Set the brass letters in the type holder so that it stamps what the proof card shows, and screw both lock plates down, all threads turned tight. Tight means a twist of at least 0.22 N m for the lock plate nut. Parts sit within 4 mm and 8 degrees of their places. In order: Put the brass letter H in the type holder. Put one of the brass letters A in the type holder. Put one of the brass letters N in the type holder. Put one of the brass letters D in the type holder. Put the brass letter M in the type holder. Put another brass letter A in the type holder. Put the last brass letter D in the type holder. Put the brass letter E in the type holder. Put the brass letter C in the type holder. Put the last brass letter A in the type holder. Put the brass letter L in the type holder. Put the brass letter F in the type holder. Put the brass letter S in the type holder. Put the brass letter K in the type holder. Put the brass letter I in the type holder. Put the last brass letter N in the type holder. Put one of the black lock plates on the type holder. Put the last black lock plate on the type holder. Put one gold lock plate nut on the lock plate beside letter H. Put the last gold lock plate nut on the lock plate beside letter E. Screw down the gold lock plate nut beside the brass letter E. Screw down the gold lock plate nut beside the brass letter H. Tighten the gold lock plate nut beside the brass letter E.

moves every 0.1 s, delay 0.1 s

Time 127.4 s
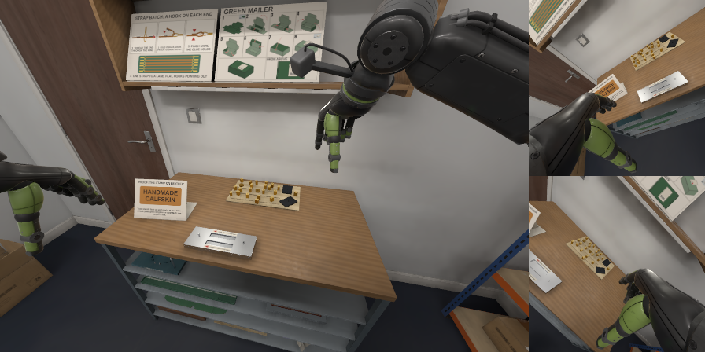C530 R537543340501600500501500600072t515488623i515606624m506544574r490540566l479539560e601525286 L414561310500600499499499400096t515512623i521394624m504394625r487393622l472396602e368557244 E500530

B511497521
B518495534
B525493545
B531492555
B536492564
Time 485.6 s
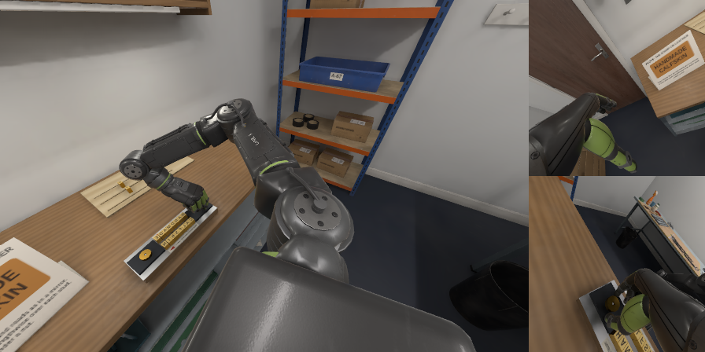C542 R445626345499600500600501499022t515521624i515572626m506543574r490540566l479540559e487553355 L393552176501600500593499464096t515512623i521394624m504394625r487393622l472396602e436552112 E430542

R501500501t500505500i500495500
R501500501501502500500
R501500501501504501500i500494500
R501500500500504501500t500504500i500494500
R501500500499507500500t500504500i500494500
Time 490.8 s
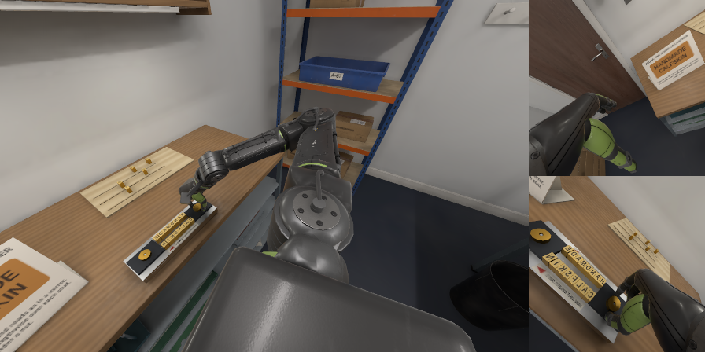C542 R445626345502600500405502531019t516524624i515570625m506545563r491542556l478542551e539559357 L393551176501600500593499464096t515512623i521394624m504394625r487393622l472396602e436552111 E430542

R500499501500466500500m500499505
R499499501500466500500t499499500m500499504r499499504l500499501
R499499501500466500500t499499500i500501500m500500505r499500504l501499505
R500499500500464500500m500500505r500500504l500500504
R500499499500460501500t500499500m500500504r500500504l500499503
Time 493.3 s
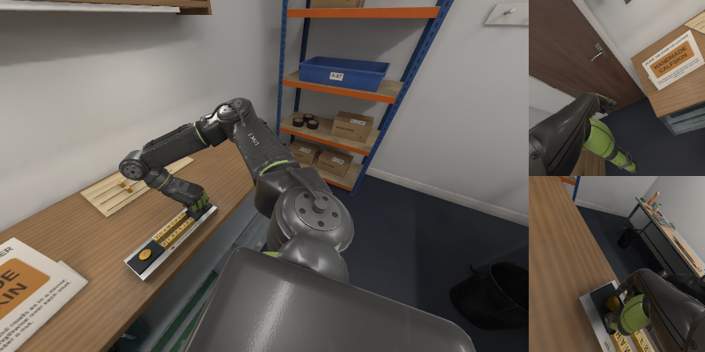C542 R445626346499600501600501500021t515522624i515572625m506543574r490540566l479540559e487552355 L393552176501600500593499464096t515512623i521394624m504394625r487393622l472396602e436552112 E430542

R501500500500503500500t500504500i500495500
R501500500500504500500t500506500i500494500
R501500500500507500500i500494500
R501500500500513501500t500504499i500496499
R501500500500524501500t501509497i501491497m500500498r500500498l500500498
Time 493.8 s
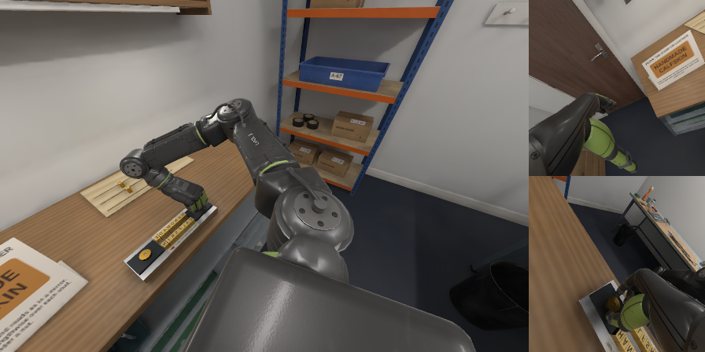C542 R445626346500600501600500491014t515526625i515568626m506543574r490540566l479540559e487553355 L393552176501600500593499464096t515512623i521394624m504394625r487393622l472396602e436552112 E430542

R501500500499535500500t502515496i502486496m500500497r500500497
R501500500499544500500t503515496m500500497l500500497e514503505
R501500500500550501500t503515496i501487496m500500497r500500497
R501500500500552501500t504515496m500500497r500500497l501501498
R501500500499552501500m500500497r500500497l501501498e535502508
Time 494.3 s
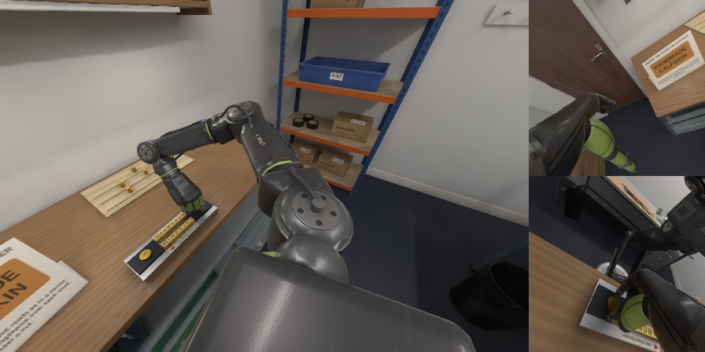C542 R445626346500600502572501430012t513528624i516565625m506543571r490540563l479540556e494555358 L393552176501600500593499464096t515512623i521394624m504394625r487393622l472396602e436552112 E430542

R501500500499552501500i502488497m500500497r500500497l500501498
R501499500500552501500
R501499500500553501500m500500497r500501497l500500498
R501500500500553501500
R502500500500552501500m500500497l500501498
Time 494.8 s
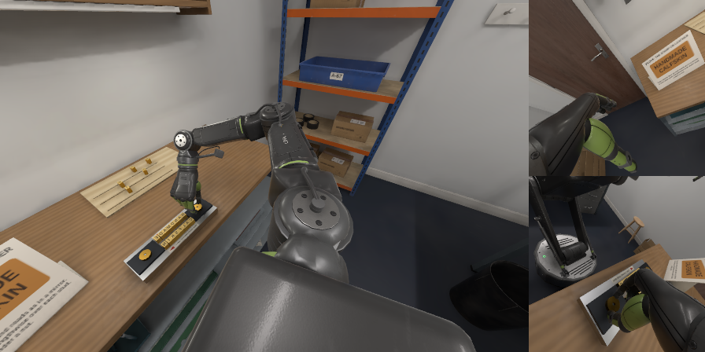C542 R445626346501600502480502402012t514528624i516565625m507543566r491540559l479541553e516557361 L393552176501600500593499464096t515512623i521394624m504394625r487393622l472396602e436552112 E430542

R502500500500551501500t505515496m500501498r499501499
R501500500500546501500
R501500500500540501500
R501500500500537500500m500501499r500501499
R501500499500536500500
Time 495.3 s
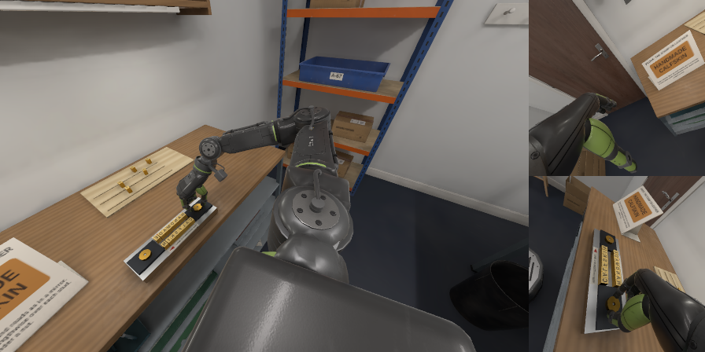C542 R445626346501600501411502454012t514528624i516566625m507544563r490542557l478542551e536558358 L393552176501600500593499464096t515512623i521394624m504394625r487393622l472396602e435552112 E430542

R501500499500534500500
R501500499501533500500
R501500499501535500500
R501500499501536500500
R501500499501538500500
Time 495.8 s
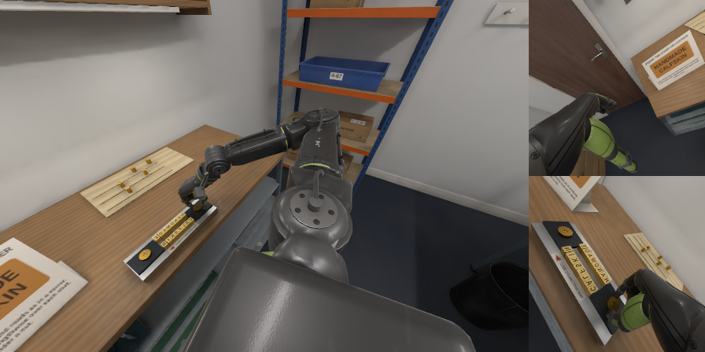C542 R445626346501600499402501519012t515528624i516566625m506545562r490542556l478542551e540559357 L393552176501600500593499464096t515512623i521394624m504394625r487393622l472396602e435552112 E430542

R501500499500542499500e471496507 Le500500501
R500500499500546499500
R500500499501549499500e446493507 Le500500501
R500500499501550499500
R500500499501541499500
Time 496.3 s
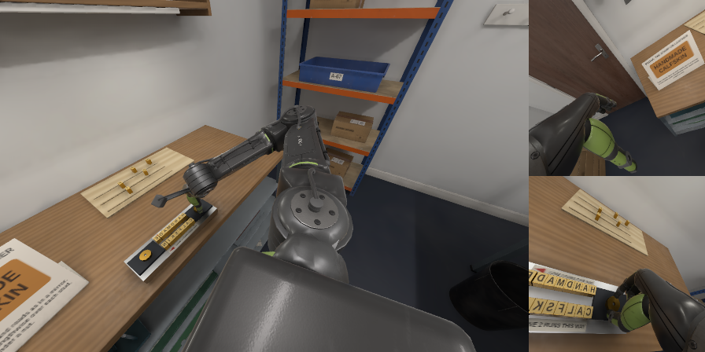C542 R445626346500600499447501585012t515529624i516566625m506545562r490542556l478542551e524558361 L393552176501600500593499464096t515512623i521394624m504394625r487393622l472396602e435553112 E430542

R500500499501530499500
R501500500501516499500
R501500500500505499500e491496499 Le501500500
hold
R500500500500500499500
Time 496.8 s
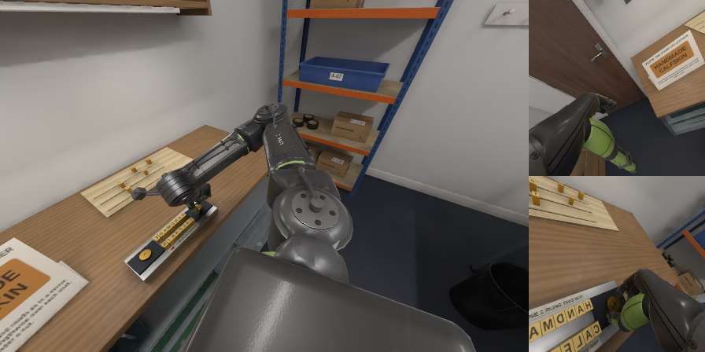C542 R445626346499600500491500600012t515528624i516566625m506545562r490542556l478542551e509556361 L393552176501600500593499464096t515512623i521394624m504394625r487393622l472396602e436552112 E430542

hold
R500500500500499499500t503510497i501490497
R500500500500495500500t501504499i500497499
R500500500500490500500t500499500i500501500
R500499500499482500500t500497500i500503500
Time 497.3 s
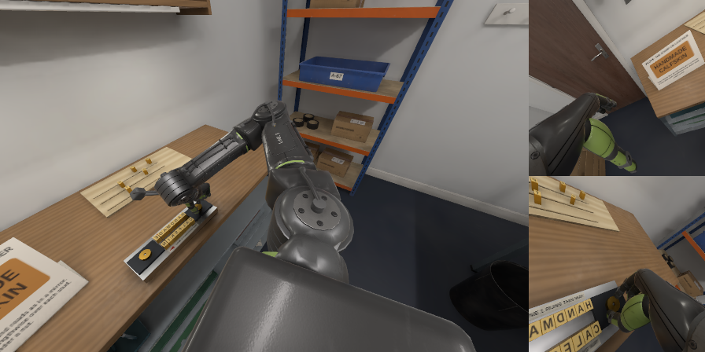C542 R445626346500600500488500599013t515528624i515566625m507545562r490542556l478542551e509555361 L393552176501600500593499464096t515512623i521394624m504394625r487393622l472396602e435552112 E430542

R500499500499473500500t500495500i501505500
R501499500500463500500t499494500i500505500m500499505r500500503l501498502
R501499500500455500500i500505500m500498507r500499504l500499503
R501499500500453500500t500498500m500498508r500498507l500498506
R501499500500455501500m500500506r500500504
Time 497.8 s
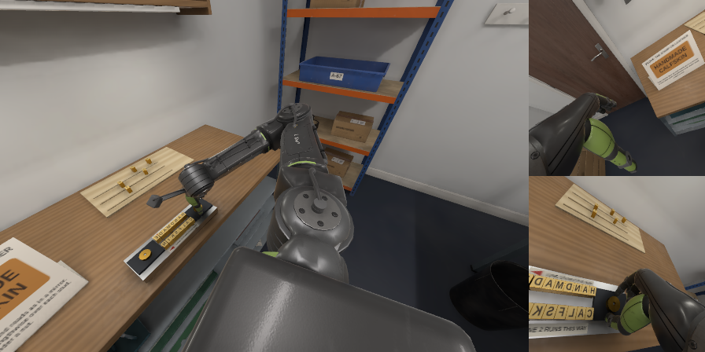C542 R445626346502600500436501577022t515521624i515573625m507544567r490542559l479540553e527557360 L393552176501600500593499464096t515512623i521394624m504394625r487393622l472396602e435552112 E430542

R500499500499458501500i500500501m500501505r500500503l500500503
R500499501499462501500i500498500r500500502l501500502
R500499501500465501500r500500502
R500499500500466501500r500500502
R499499501500466500500r500499501l500500501
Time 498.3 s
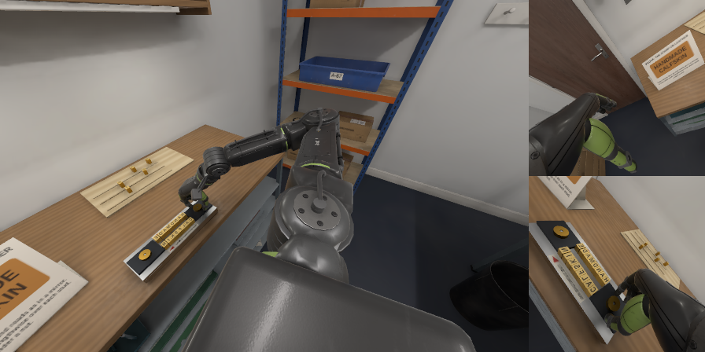C542 R445626346502600500401502511023t515521624i515573625m507544574r490541564l479539558e541559357 L393551176501600500593499464096t515512623i521394624m504394625r487393622l472396602e435552112 E430542

R499499501500466500500r500499501
R500499500500465500500
R500500499500462500500
R499499499500459501500e474495507
R499499499500455501500
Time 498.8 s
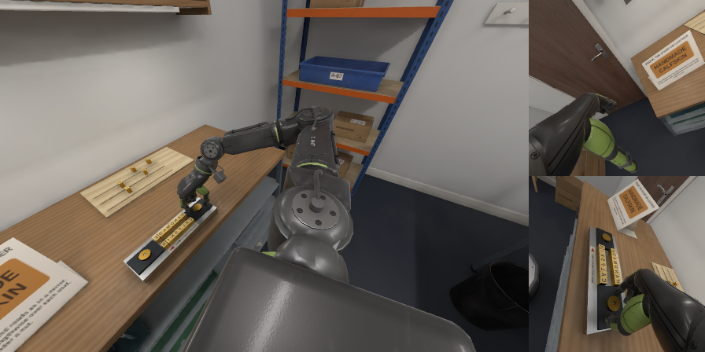C542 R445626346502600501415502447023t515521624i515573625m507544574r490540566l479539559e535558359 L393551176501600500593499464096t515512623i521394624m504394625r487393622l472396602e435552112 E430542

R500499499500449500500e456493505 Le501499500
R500500499500446499500
R499499499501445500500
R500500498501445500500e450497496
R501499499501445500500
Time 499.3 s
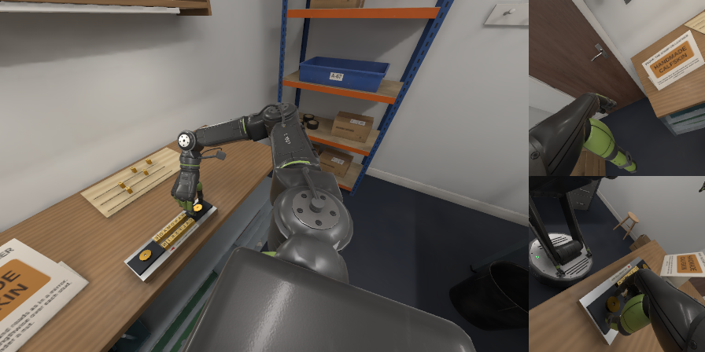C542 R445627345500600501494501400023t515521624i515573625m507544574r490540566l479539559e512557361 L393552176501600500593499464096t515512623i521394624m504394625r487393622l472396602e436552111 E430542

R501499500501445499500e457495491
R501500500501446499500
R501499500501445500500
R502500500501445500500e477494492
R502500500502451500500
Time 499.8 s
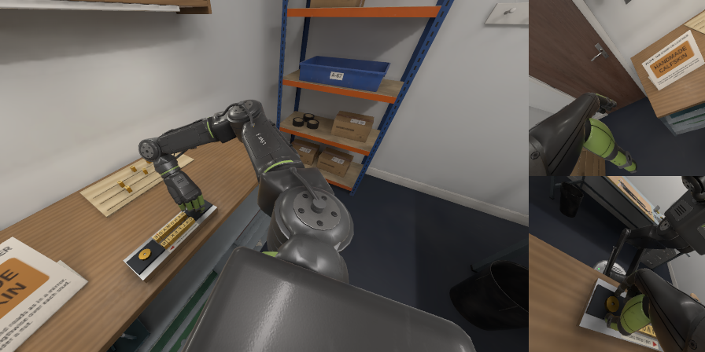C542 R445625345499600500582501443023t515521624i515572625m507544574r490540566l479539559e492554357 L393551176501600500593499464096t515512623i521394624m504394625r487393622l472396602e435552112 E430542

R501500501502462500500
R501500500501477499500
R500500500501490500500
hold
R501499501500500500500
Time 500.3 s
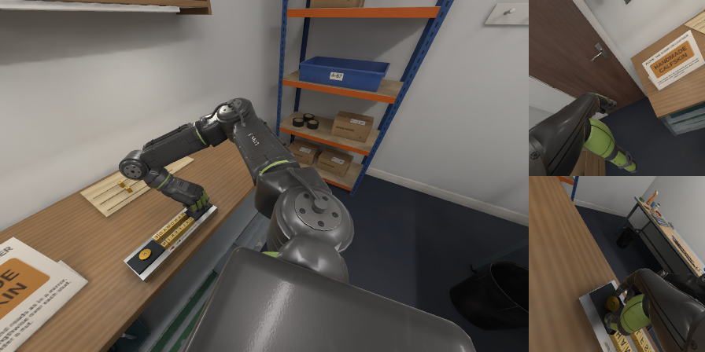C542 R445626345499600501600501500023t515521624i515573625m507544574r490540566l479539559e487552355 L393551176501600500593499464096t515512623i521394624m504394625r487393622l472396602e435552112 E430542

hold
hold
R501500500500502500500t500504500i500496500
R501499500500503500500
R501499500500503500500t500504500i500496500
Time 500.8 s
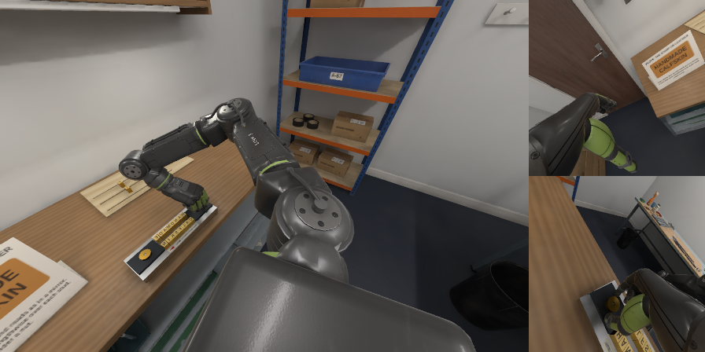C542 R445626346500600501600500499022t515522624i515572625m507544574r490540566l479539559e487552355 L393551176501600500593499464096t515512623i521394624m504394625r487393622l472396602e435552112 E430542

R501500500500504500500t500504500i500496500
R501500500500507501500i500496500
R501499500500513501500t500503500i500496500
R501500500500524500500t500499500i500499500e503500501
R501500500499535500500t501505499i501495499m500500499l500500499
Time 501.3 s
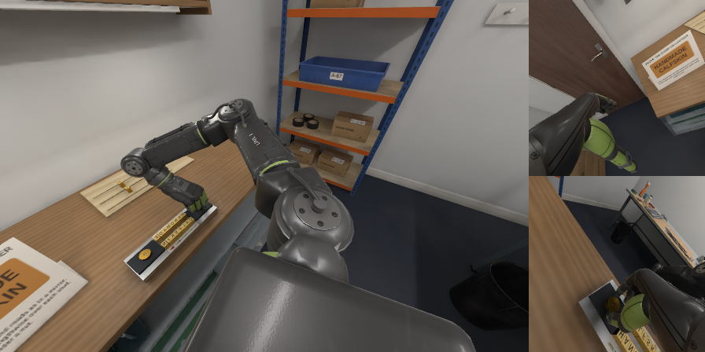C542 R445625346499600501599501486014t515526624i515567626m507544574r490540566l479539559e488553356 L393551176501600500593499464096t515512623i521394624m504394625r487393622l472396602e435552112 E430542

R500500500499544501500t502511497i501490497m500500497r500500497l500500497
R500500500500550501500t502515496i501487496l501500497e522504508
R501500500500552501500m500500497r500500497 Le501499499
R501500500500552501500i501487497m500500497r500500497l501501498
R501499500499552501500m500500497l500500498e539501507
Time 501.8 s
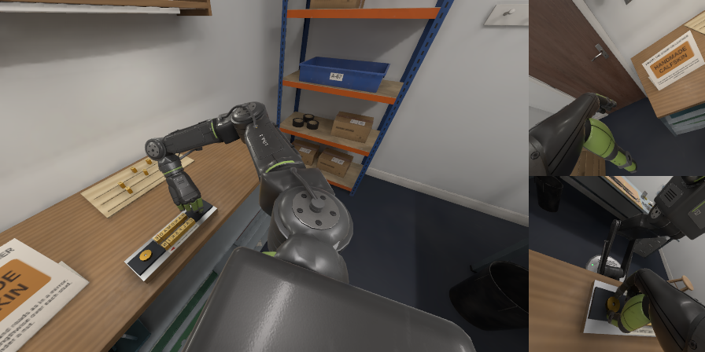C542 R445627346500600502556501417013t515527624i516566625m507544571r490540563l479539556e497556358 L393552176501600500593499464096t515512623i521394624m504394625r487393622l472396602e436552111 E430542

R500499500499552501500m500500497r500500497l500500498
R500500501500552501500m500500497r500500497l500500498
R501500501500552501500
R501500501500553500500m500500497r500501498l500501498
R501500501500552500500
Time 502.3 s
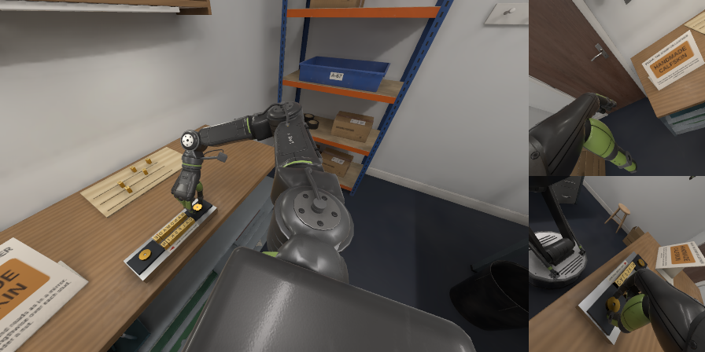C542 R445626346501600501462501408013t515527624i515566625m507544566r490540559l479540553e520556361 L393552176501600500593499464096t515512623i521394624m504394625r487393622l472396602e435552112 E430542

R501499501500545501500
R501500501501540501500t503514497i502487496m500501498r499501499l500501499
R501500500501537500500
R501500500500536500500
R501500500500534500500r500501499
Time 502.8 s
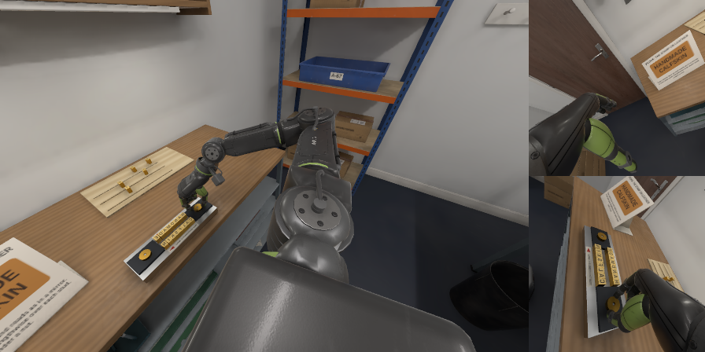C542 R445626346501600501406502467013t515528624i515566625m507545563r490541557l478542551e538559358 L393552176501600500593499464096t515512623i521394624m504394625r487393622l472396602e435552112 E430542

R501500500500534500500
R501500500500535499500
R501500500500536499500
R500500500500538500500
R500500500500543500500e471496508
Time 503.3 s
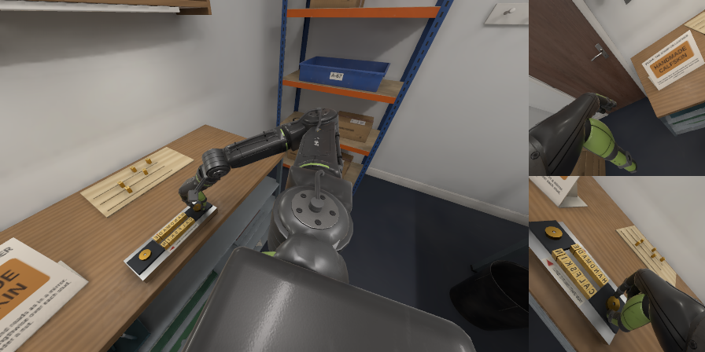C542 R445626346501600500405501531013t515529624i516567625m507545563r490542556l478542551e539559357 L393552176501600500593499464096t515512623i521394624m504394625r487393622l472396602e435552112 E430542

R501500500500547499500
R500500500500550499500e447492507 Le501499500
R500500500500550499500
R501500500501541499500
R501500499501530499500e465497498 Le500500501
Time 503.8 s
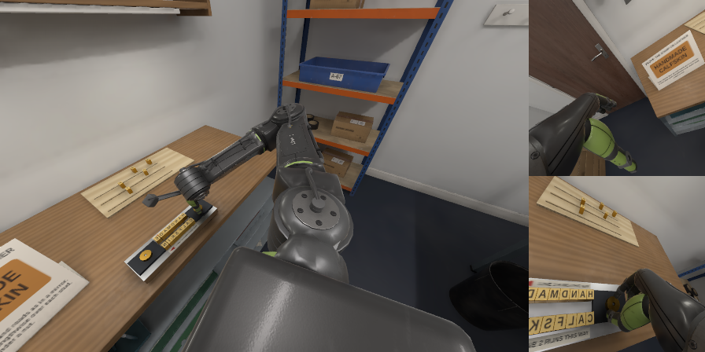C542 R445627346500600499463501593013t515528624i516566625m507545563r490542556l478542551e517557361 L393553176501600500593499464096t515512623i521394624m504394625r487393622l472396602e436553112 E430542

R501500500500517499500
hold
R501500500
hold
R501500500500499500500t501510497i501490497
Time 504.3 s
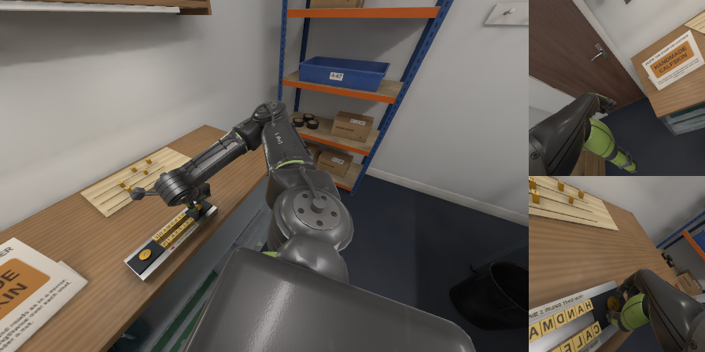C542 R445626346501600500491500600013t516528624i516566625m507545563r490542556l478542551e508556361 L393552176501600500593499464096t515512623i521394624m504394625r487393622l472396602e436552112 E430542

R501499500500496500500t500503499i500497499
R501499500499491500500t500499500i500501500
R500499500499482500500t500497500i501503500
R500499500500472501500t500495500i501505500
R501499500500462501500i500504500
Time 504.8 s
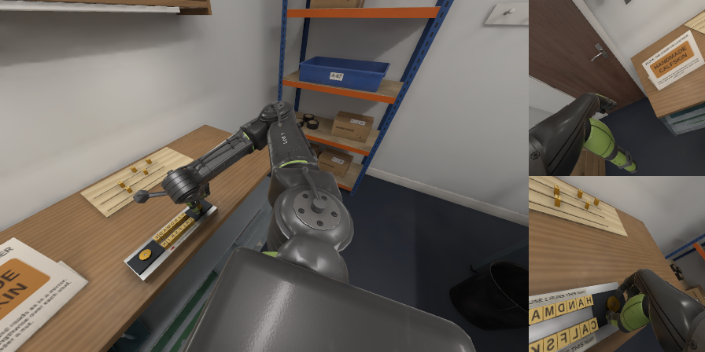C542 R445626346501600500470501595016t516526624i516569625m507545563r490542556l478542551e513556361 L393552176501600500593499464096t515512623i521394624m504394625r487393622l472396602e436552112 E430542

R501499500500456500500
R500498500500454500500
R500498500499455501500
R500499501499458501500t500499500m500499502r500499501l500499501
R500499501500463501500m500499505r500497503l500500503
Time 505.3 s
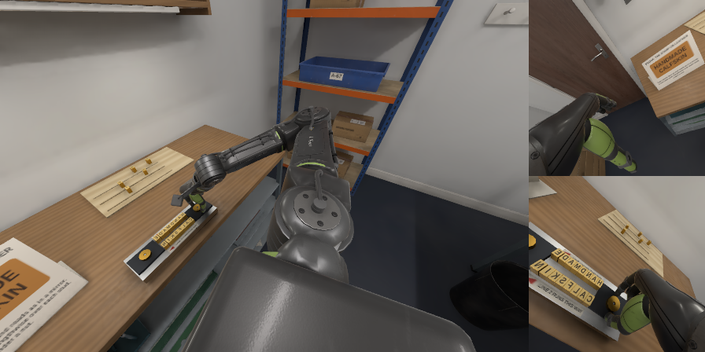C542 R445626345502600500410502543021t516522624i515572625m507545563r490542556l478542551e535558359 L393552176501600500593499464096t515512623i521394624m504394625r487393622l472396602e435552112 E430542

R500499500500465501500m500500506r500499506l500499503
R499498500499466501500t499499500m500500506r500499505l501497504
R499499501499466501500m499500506l501498504
R500499501500466500500m499499505r500500502l501499504
R500499500501465500500r500500502
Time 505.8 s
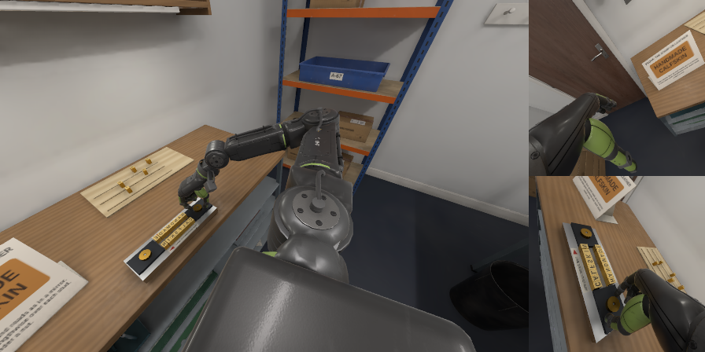C542 R445626346502600500402502479022t515521624i515572625m506544572r490540563l479539557e540559357 L393552176501600500593499464096t515512623i521394624m504394625r487393622l472396602e435552112 E430542

R500499499500462500500r500500502
R499499499500459500500r500500502l500500501e473494506 Le500500501
R499499499500455500500
R499499500500450500500r500500501l500500501
R500501499500446500500e451495503 Le500500501
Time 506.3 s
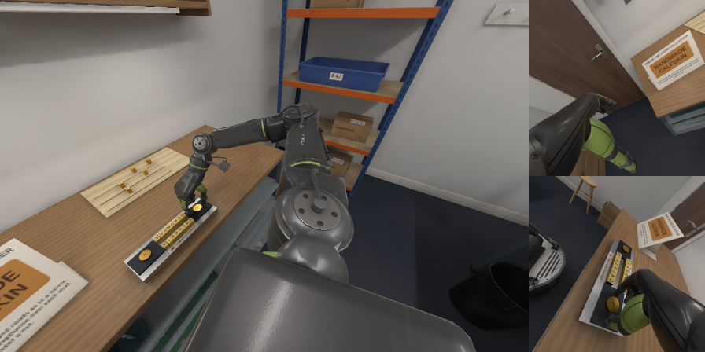C542 R445626346501600502445502417022t515521624i516572625m506543574r490540565l479539559e528557360 L393552176501600500593499464096t515512623i521394624m504394625r487393622l472396602e435552112 E430542

R500499499500445500500
R500499499500445500500
R501500498500445500500e453498494
R501500499501445500500
R501500500502445500500e463496491
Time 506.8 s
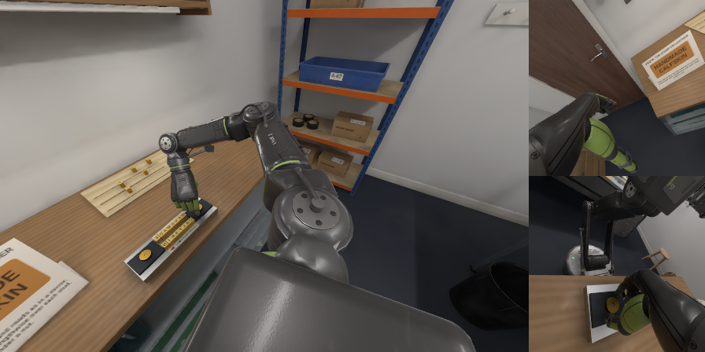C542 R445626345499600500544501410022t515521624i516572625m506543574r490540566l479539560e503556360 L393552176501600500593499464096t515512623i521394624m504394625r487393622l472396602e436552111 E430542

R501500500502445499500 Le498503501
R501499500502445499500e475493491
R502500500501451500500
R501499501501462500500
R501500501501477500500
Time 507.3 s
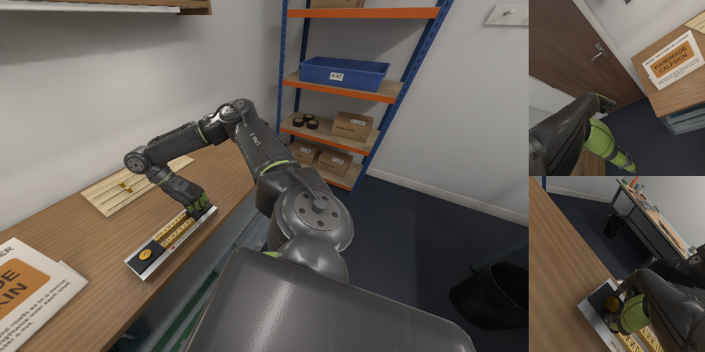C542 R445626345499600500599501485022t515521624i516572625m506543574r490540566l479539560e488553356 L393552176501600500593499464096t515512623i521394624m504394625r487393622l472396602e436552112 E430542

R501500500501490500500
hold
hold
R501499500500502500500t500505500i499496500
R501499500500503500500
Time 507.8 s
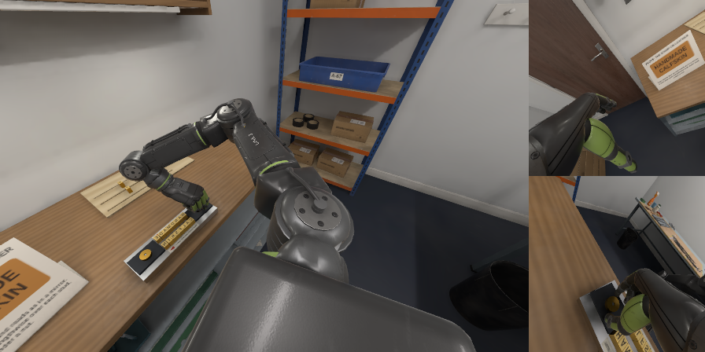C542 R445626346499600501600501499022t515521624i516572625m506543574r490540566l479539560e487552355 L393552176501600500593499464096t515512623i521394624m504394625r487393622l472396602e436552112 E430542

R501499500500503500500
R501499500500504500500t500504500i500496500
R501499500500507501500t500504500i500496500e500498500
R501499500500513501500t500499500i500495500
R501500500500524500500t501503499i501496499
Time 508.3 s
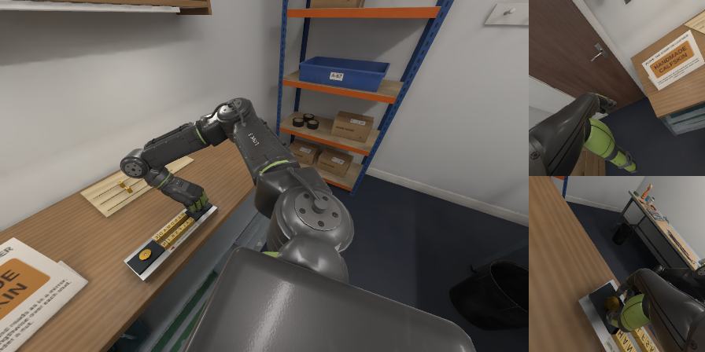C542 R445626345499600501599501489015t515526625i515568626m506543574r490540566l479539560e487552355 L393552176501600500593499464096t515512623i521394624m504394625r487393622l472396602e436552112 E430542

R501500500499535500500t501508498i501493498m500500498r500501498l500501498
R501500501499544501500t502514497i502489497m500500497r500500497l501500497e515505506
R501499501500549501500t502514496i501489497r500500497l501501497
R501499501500551500500m500500497r500500497l501501497e527503508
R501499500499552500500t504514497i501488497m500500497r500500497
